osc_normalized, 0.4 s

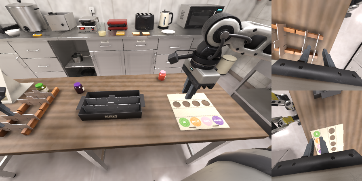R 300 -300 1062, 0 0 -100, 96 -30 0, 19. L 499 393 967, 0 0 -100, -96 28 0, 40. Base. Head -20 44. Camera 117 -28 1334, 67 -25 -70, -34 -94 0

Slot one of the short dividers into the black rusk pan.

[0.000, 0.000, 0.000, 0.000, 0.000, 0.000, 0.65, 0.045, 0.126, -0.235, 0.000, 0.002, -0.013, 0.74, 0.000, 0.000, 0.000, 0.000, 0.000]
